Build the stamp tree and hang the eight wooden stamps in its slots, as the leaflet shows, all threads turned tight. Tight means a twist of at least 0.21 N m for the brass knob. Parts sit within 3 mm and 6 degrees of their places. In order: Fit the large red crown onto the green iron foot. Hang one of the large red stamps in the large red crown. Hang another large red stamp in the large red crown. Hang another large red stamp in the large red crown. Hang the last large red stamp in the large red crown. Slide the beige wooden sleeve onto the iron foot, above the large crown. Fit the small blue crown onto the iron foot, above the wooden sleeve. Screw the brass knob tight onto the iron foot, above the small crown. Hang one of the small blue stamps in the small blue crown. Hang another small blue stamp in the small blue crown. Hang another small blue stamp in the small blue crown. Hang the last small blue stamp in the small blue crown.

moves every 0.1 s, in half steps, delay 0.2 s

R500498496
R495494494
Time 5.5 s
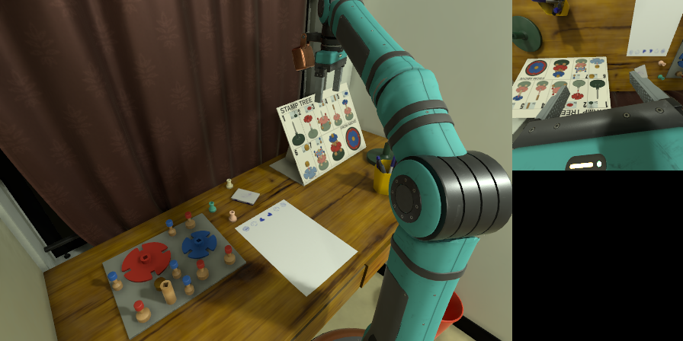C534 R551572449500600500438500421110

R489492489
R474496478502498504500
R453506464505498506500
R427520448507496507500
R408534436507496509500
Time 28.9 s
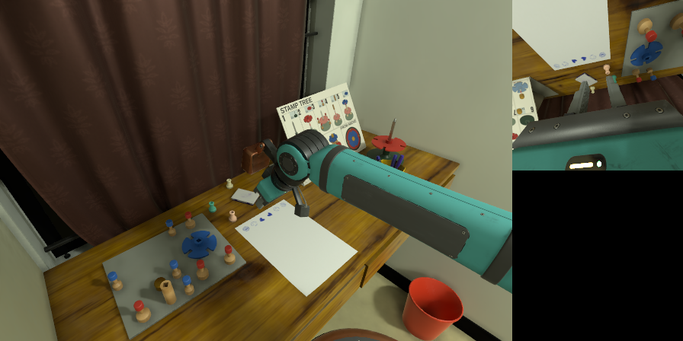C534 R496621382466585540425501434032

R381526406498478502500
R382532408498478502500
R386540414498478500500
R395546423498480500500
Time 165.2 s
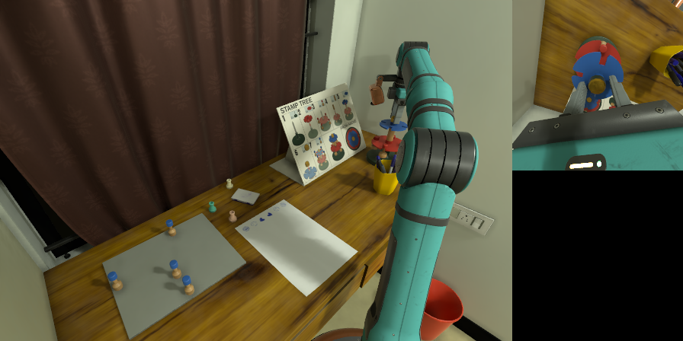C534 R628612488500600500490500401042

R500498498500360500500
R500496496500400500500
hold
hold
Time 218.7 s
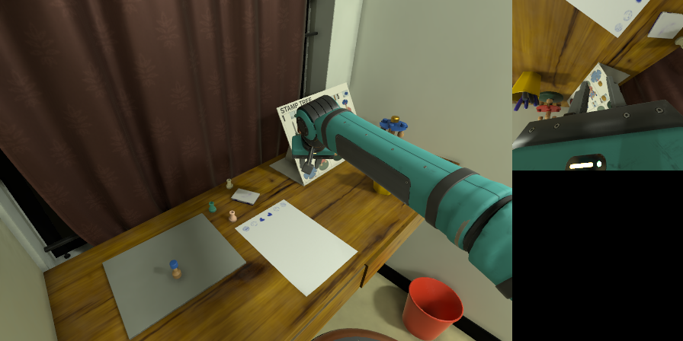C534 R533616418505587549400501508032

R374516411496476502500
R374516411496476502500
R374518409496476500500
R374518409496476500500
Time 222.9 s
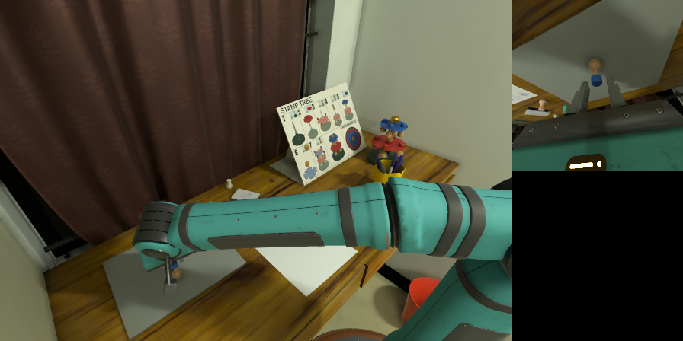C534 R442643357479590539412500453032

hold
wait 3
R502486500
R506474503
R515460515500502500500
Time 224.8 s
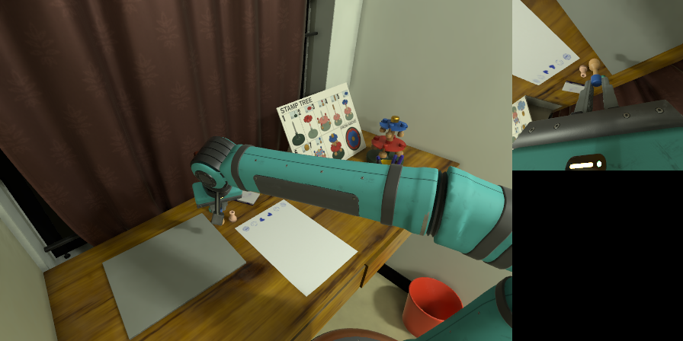C534 R471626389486590542405499470017

R604478609504518500500
R606478609502518498500
R606480609502518498500
R606480607502520498500
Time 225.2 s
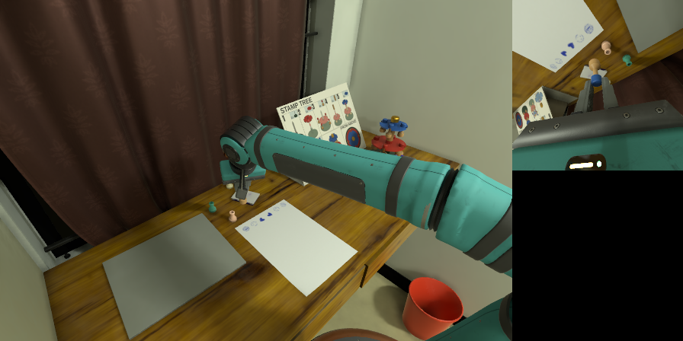C534 R487623406490589544402499480017

R606482607502520500500
R608482607502520500500
R608484607502520500500
R610484607504518498500
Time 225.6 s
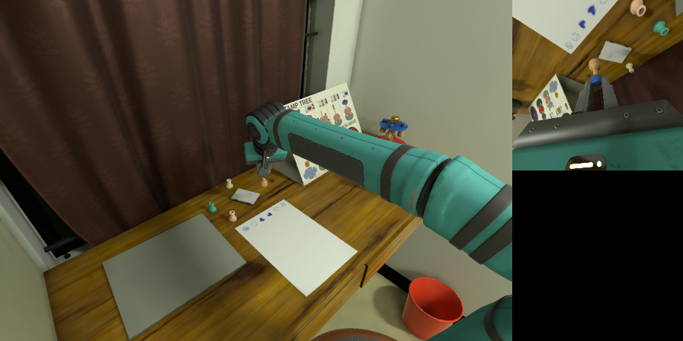C534 R503620423495589544401499490017

R608486605504518498500
R610486605504518498500
R610488605502520498500
R612488605502520498500
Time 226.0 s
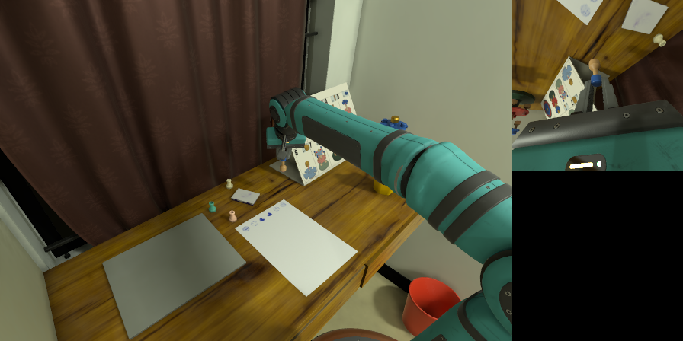C534 R522617442500589546400500501017

R611490603502520498500
R613490601502520500500
R613490601502520500500
R615492598502520500500
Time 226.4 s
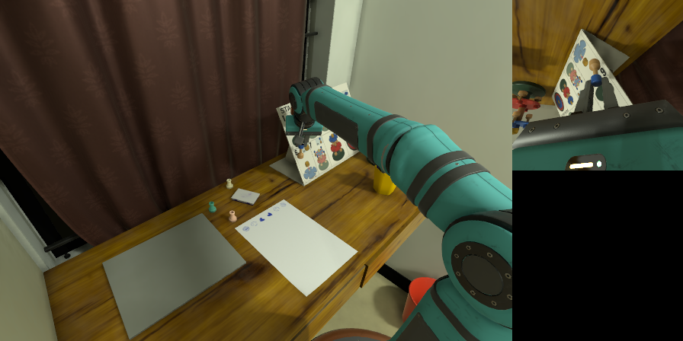C534 R537616456505589546401500510017

R615492598502518498500
R617492596502518498500
R619492594502518498500
R620494592502520498500
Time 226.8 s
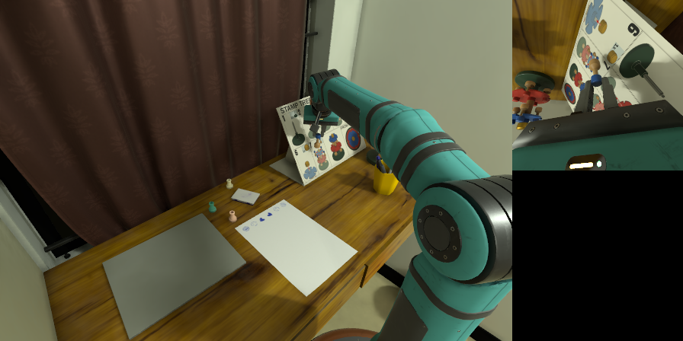C534 R557615473510589545402500521017

R622494590502520498500
R624494586502520498500
R626494581502520498500
R629494575502520500500
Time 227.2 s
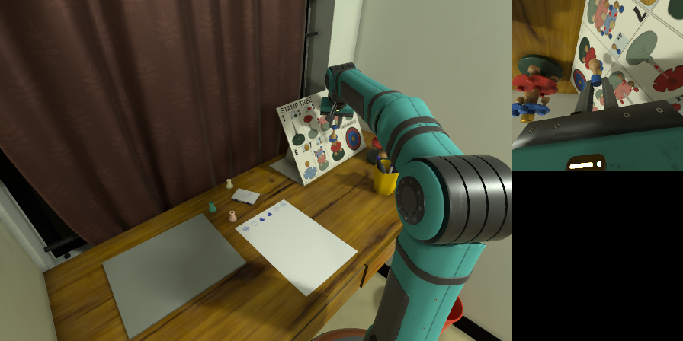C534 R573614486514589544405500530017

R632494569502520500500
R636492560500522500500
R639492550500522498500
R644492538500522498500
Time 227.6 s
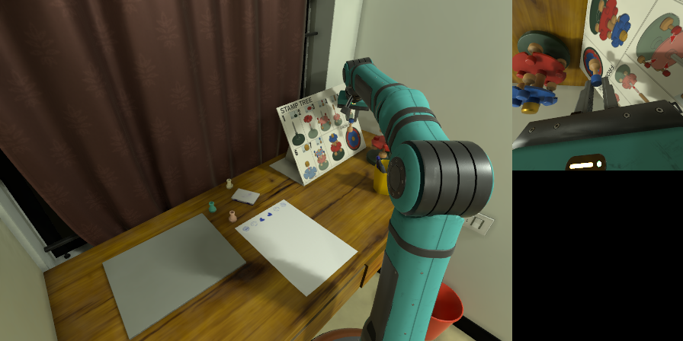C534 R593613499519588543408500540017

R645492525498522500500
R642490512498520500500
R635492500498520500500
R619494486498518500500
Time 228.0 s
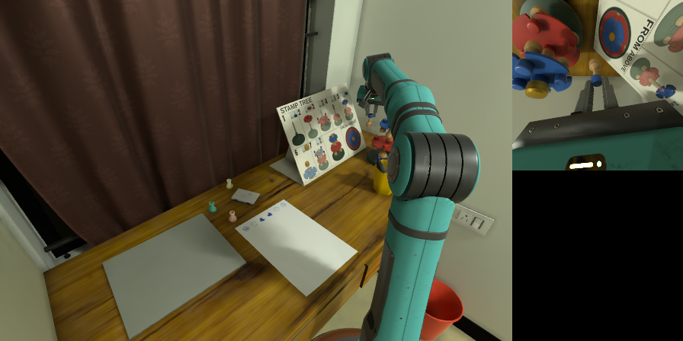C534 R615613506524589540414500551017

R600498475498516500500
R568500472498512500500
R538502473
R516502479
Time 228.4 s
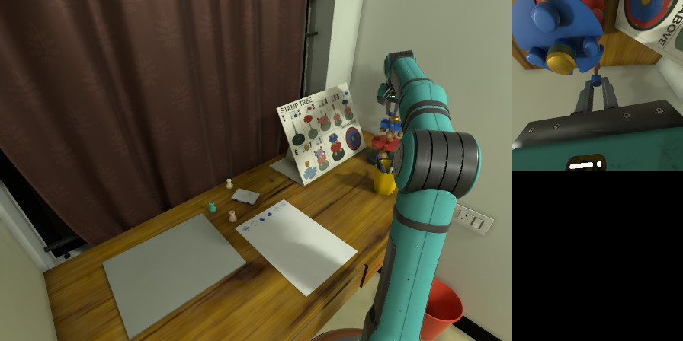C534 R635612505527589536419500559017

R505500486500502500500
hold
hold
hold
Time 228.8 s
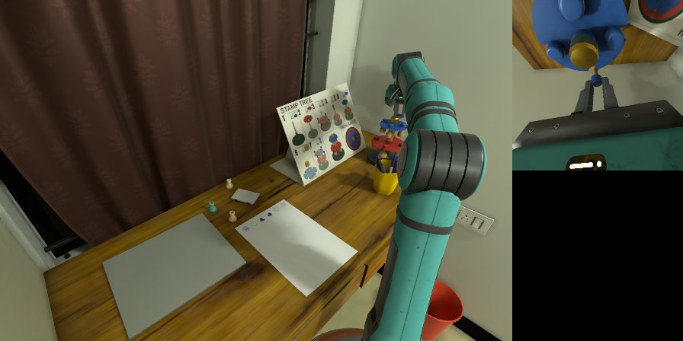C534 R640613502528590535421500562017

hold
hold
R500496496
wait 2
R495496490
R491496485
R486496479
R484496475
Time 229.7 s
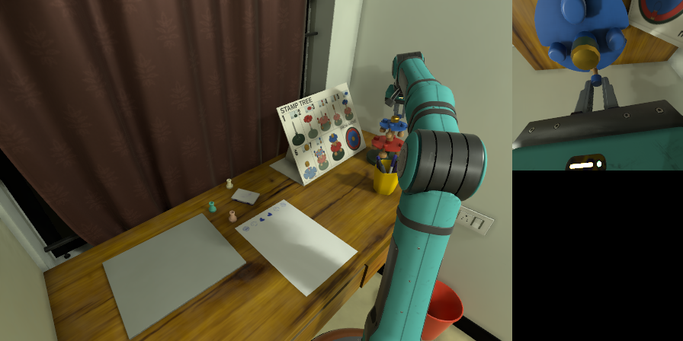C534 R639613501528590535422500562017

R482498475
R482498475
R486502479500500502500
R490504483
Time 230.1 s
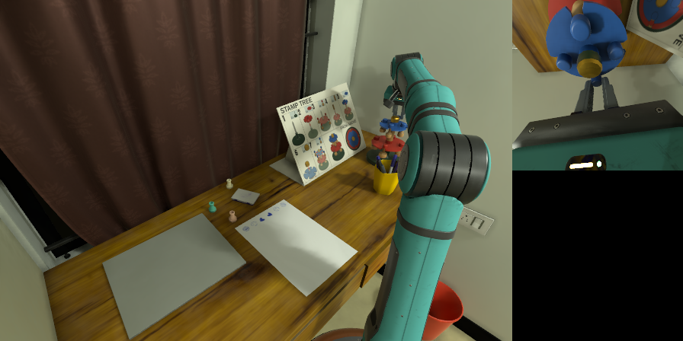C534 R637613498528590535421500562017

hold
hold
hold
R500498496
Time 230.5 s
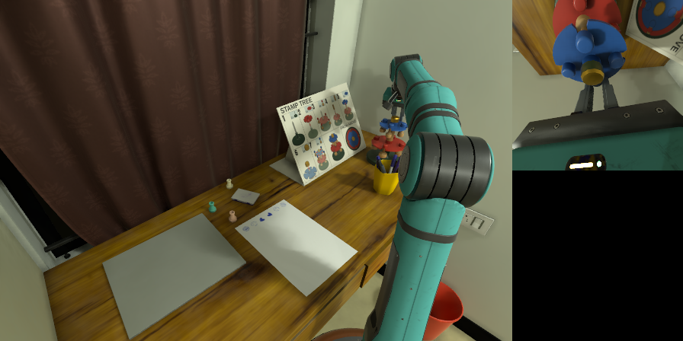C534 R635614496527590535421500562017

hold
hold
R500496498500500500515
hold
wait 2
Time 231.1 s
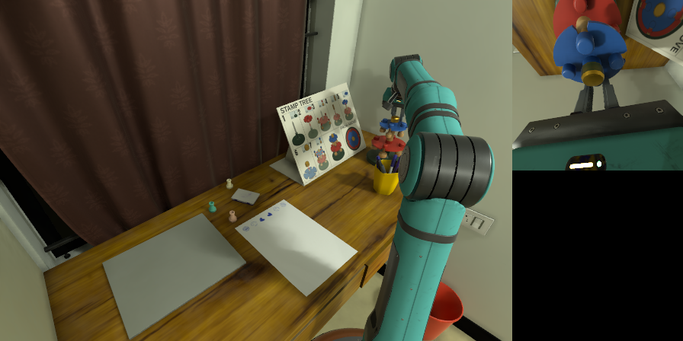C534 R635614496527590535421500562029

R499492494
R497482492
R495462488502500498500
R491438485504500498500
R486412477509500493518
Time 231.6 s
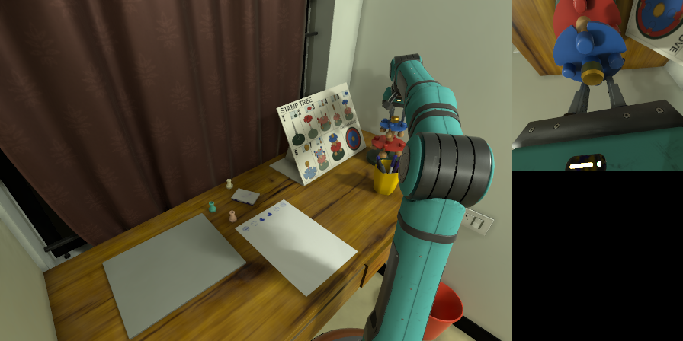C534 R635613496527590535421500562032

R479390470515500489500
R477384466519500486500
R477388468519500486500
R482404474515500489500
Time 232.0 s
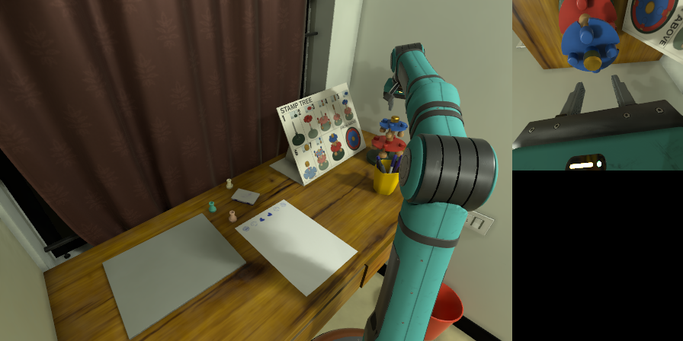C534 R632600492531587539422500562050

R486428479
R493452485506500495500
hold
hold
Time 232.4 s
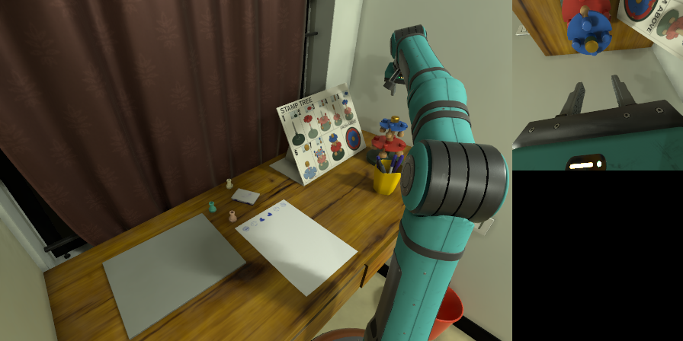C534 R629586489535582545421500562050

R500494496
hold
hold
hold
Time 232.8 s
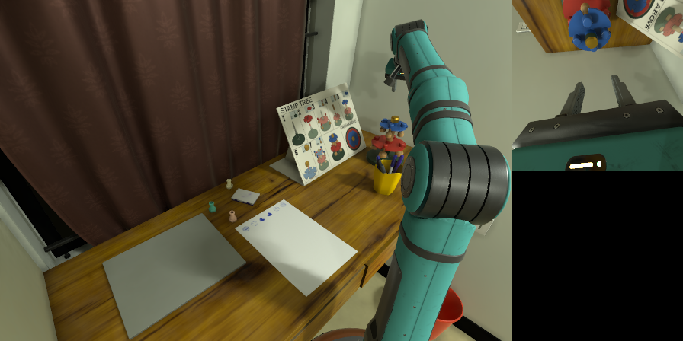C534 R629584488536581546421500562050

hold
hold
hold
hold
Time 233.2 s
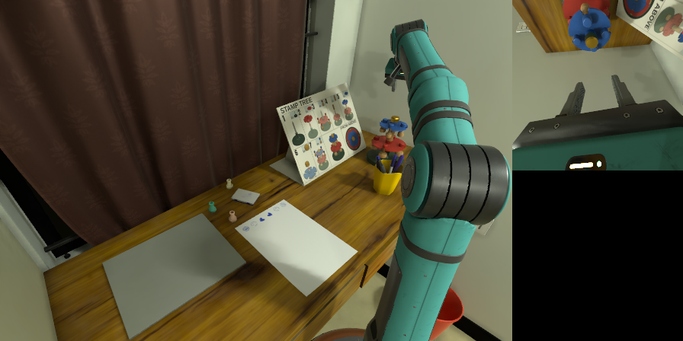C534 R629583488536581546421500562050

hold
hold
hold
hold
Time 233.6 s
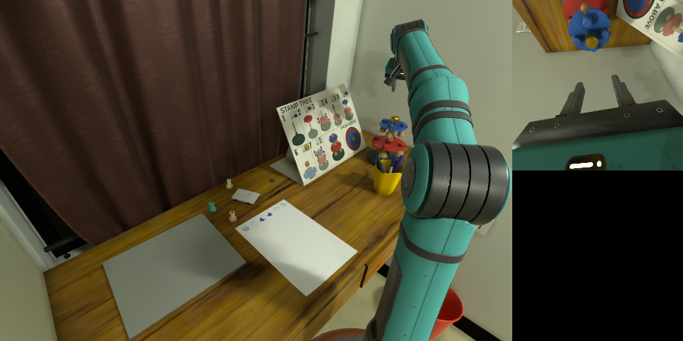C534 R629583488536581546421500562050

done
